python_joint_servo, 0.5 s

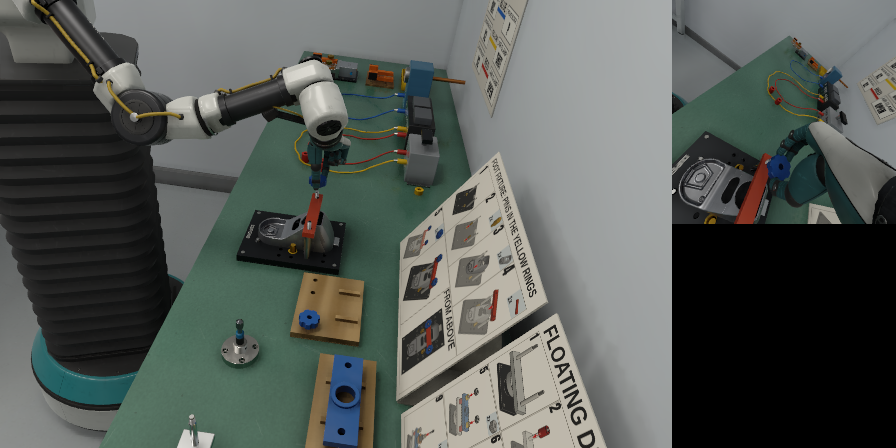R joints 34 32 77 63 -98 -64, 515 -361 975, 0 -1 -100, 41 91 0, 30, tips 15 23 124, 24 69 125, 6 68 125, -10 42 56, -22 42 51. Torso joints 442. Base. Camera 278 -1220 1511, 26 77 -59, 96 -25 10
arm.servo_j([0.587, 0.552, 1.344, 1.105, -1.713, -1.116])
arm.gripper.move(0.030)
arm.move_thumb(0.015, 0.023, 0.124)
arm.move_index(0.024, 0.069, 0.125)
arm.move_middle(0.006, 0.068, 0.125)
arm.move_ring(-0.010, 0.042, 0.056)
arm.move_little(-0.022, 0.042, 0.051)
torso.move(0.442)
base.move(0.000, 0.000, 0.000)

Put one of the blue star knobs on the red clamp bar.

arm.servo_j([0.626, 0.479, 1.255, 1.050, -1.749, -1.245])
arm.gripper.move(0.015)
arm.move_thumb(0.016, 0.040, 0.120)
arm.move_index(0.023, 0.061, 0.123)
arm.move_middle(0.006, 0.060, 0.122)
arm.move_ring(-0.011, 0.042, 0.057)
arm.move_little(-0.021, 0.041, 0.052)
